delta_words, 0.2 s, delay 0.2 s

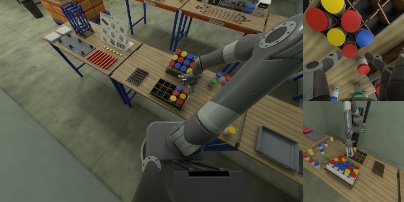R 303 729 497, -1 100 4, -22 -4 97, 62, tips 0 -44 175, 30 124 157, 0 42 178, -30 124 158. Base. Camera 858, 0 89 45, 100 0 0

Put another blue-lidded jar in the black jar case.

R right 90 up 6 near 48 tipaway 0 open 1t500500500i500501499m500500500r500502499 B500500500
